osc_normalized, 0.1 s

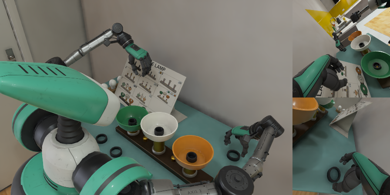R 637 -254 52, -1 0 -100, 26 97 0, 69, tips 15 5 125, 24 89 126, 6 89 126, -10 40 66, -21 39 59. L 539 228 273, 3 -15 -99, -17 97 -15, 27, tips 15 -25 125, 21 -68 125, 4 -67 125, -13 -68 122, -27 -71 109. Base. Camera -137 -504 823, 57 59 -57, 71 -70 -1

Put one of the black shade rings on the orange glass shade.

[0.000, -0.005, -0.039, 0.000, 0.000, 0.000, -0.45, 0.000, 0.000, 0.000, 0.000, 0.000, 0.000, 0.000, 0.000, 0.000, 0.000, 0.000, 0.000, 0.000, 0.000, 0.000, 0.000, 0.000, 0.000, 0.000, 0.000, 0.000, 0.43, 0.000, 0.000, 0.000, 0.000, 0.000, 0.000, 0.000, 0.000, 0.000, 0.000, 0.000, 0.000, 0.000, 0.000, 0.000, 0.000, 0.000, 0.000]
